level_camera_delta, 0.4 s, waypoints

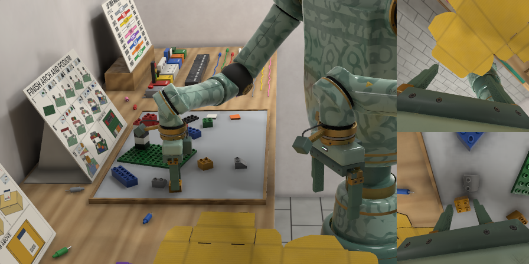R -97 700 1417, -1 100 0, 3 1 100, 48. L 224 568 1040, 0 100 0, -35 0 94, 110. Base. Camera 736, -2 37 93, 100 6 0

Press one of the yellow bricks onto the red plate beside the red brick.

R500505500500500500500 L500500500 B500500500
